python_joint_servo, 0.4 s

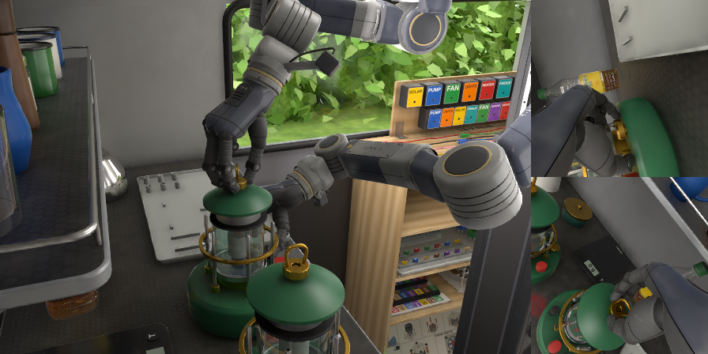R joints 24 97 -91 85 67 -67 56, 579 -44 226, 0 -1 -100, 98 19 -1, 18, tips 15 32 124, 24 63 124, 7 66 125, -10 41 57, -22 41 52. L joints -14 58 -92 68 -5 -83 34, 534 -94 62, 60 57 -56, -71 71 -3, 35, tips 10 -12 123, 13 -81 125, 6 -43 73, -9 -41 65, -21 -39 58. Torso joints 641. Base. Camera 859 524 503, -45 -80 -40, -87 50 0
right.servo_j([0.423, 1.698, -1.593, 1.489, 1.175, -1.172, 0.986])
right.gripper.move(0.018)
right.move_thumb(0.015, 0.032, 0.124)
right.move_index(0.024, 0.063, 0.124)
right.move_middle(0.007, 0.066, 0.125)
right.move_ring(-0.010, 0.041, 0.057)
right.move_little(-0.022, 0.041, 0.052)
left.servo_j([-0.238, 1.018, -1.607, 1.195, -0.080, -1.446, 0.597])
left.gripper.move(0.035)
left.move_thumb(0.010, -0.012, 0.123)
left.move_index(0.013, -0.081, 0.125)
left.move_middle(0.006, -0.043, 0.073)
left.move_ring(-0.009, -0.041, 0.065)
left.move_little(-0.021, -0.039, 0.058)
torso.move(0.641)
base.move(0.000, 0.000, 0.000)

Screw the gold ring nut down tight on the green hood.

right.servo_j([0.123, 1.719, -1.664, 1.265, 1.106, -1.664, 1.755])
right.gripper.move(0.003)
right.move_thumb(0.017, 0.044, 0.120)
right.move_index(0.023, 0.057, 0.123)
right.move_middle(0.005, 0.056, 0.121)
right.move_ring(-0.010, 0.043, 0.055)
right.move_little(-0.022, 0.042, 0.051)
left.servo_j([-0.239, 1.007, -1.609, 1.175, -0.061, -1.424, 0.594])
left.gripper.move(0.038)
left.move_thumb(0.015, -0.011, 0.124)
left.move_index(0.015, -0.083, 0.125)
left.move_ring(-0.010, -0.041, 0.065)
torso.move(0.643)
